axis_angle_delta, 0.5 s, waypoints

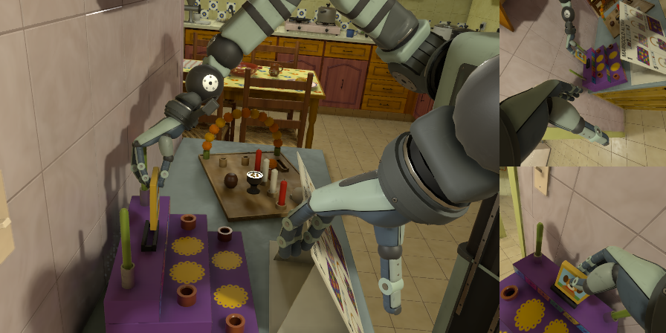R 615 -237 260, 9 41 -91, 98 -19 1, 6, tips 13 27 105, 17 46 106, 4 46 105, -10 44 102. L 547 204 377, 0 0 -100, -28 96 0, 81, tips 13 10 103, 18 -89 104, 3 -89 105, -11 -90 102. Base. Camera 770 446 614, -41 -81 -41, -91 41 8

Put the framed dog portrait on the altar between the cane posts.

right position: 0.5 -0.2 -0.5; rotation: 0.88 -0.19 0.44 1.1; gripper: 0.0; thumb: 0.1 1.8 -0.6; index: 0.0 -1.4 -0.6; middle: 0.0 -0.2 -0.1; ring: 0.1 -0.2 -0.1
left position: 0.0 0.0 0.0
base: 0.0 0.0 0.0
